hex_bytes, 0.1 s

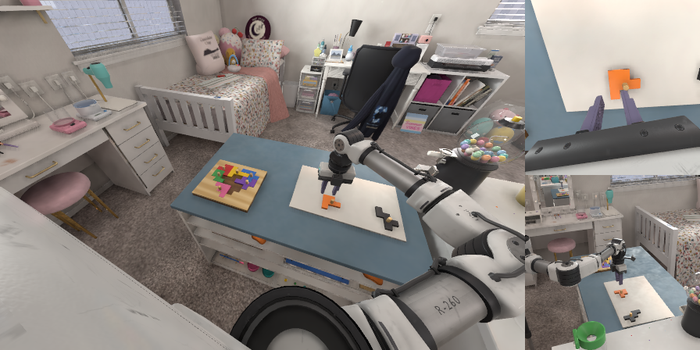R 254 517 434, 1 100 0, 98 -1 -20, 32. Base. Camera 600, 0 71 71, 100 0 0

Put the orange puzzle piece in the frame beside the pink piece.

7F9860847800800800B69800800800
